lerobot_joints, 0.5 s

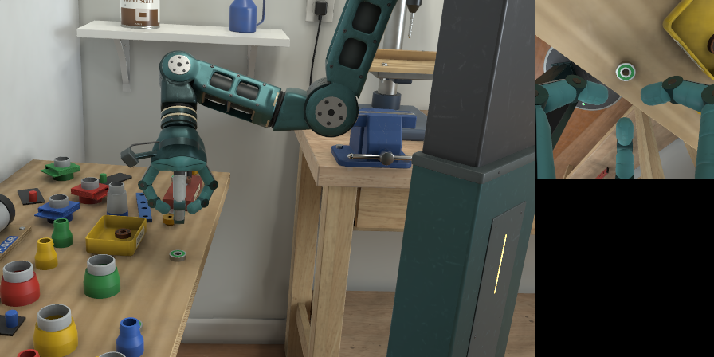R joints -40 7 98 42 -110 91, 281 263 80, 0 0 -100, 80 -61 0, 36, tips 0 -27 137, 23 13 136, -23 13 137. Torso joints 774. Base. Camera -500 880 501, 65 -69 -33, -72 -70 6
{"j1.pos": -40.5, "j2.pos": 7.2, "j3.pos": 98.4, "j4.pos": 41.9, "j5.pos": -109.8, "j6.pos": 91.1, "grip.pos": 25, "thumb_x.pos": 0.0, "thumb_y.pos": -27.0, "thumb_z.pos": 136.9, "index_x.pos": 22.7, "index_y.pos": 13.1, "index_z.pos": 136.4, "middle_x.pos": -22.8, "middle_y.pos": 13.1, "middle_z.pos": 136.6, "t1.pos": 774.2, "forward.pos": 0.0, "left.pos": 0.0, "turn_left.pos": 0.0}

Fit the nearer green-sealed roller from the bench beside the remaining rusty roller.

{"j1.pos": -40.4, "j2.pos": 6.9, "j3.pos": 85.2, "j4.pos": 39.6, "j5.pos": -99.5, "j6.pos": 81.9, "grip.pos": 25, "thumb_x.pos": 0.0, "thumb_y.pos": -27.2, "thumb_z.pos": 137.0, "index_x.pos": 22.9, "index_y.pos": 13.2, "index_z.pos": 136.5, "middle_x.pos": -23.0, "middle_y.pos": 13.3, "middle_z.pos": 136.7, "t1.pos": 774.2, "forward.pos": 0.3, "left.pos": 0.0, "turn_left.pos": 0.0}
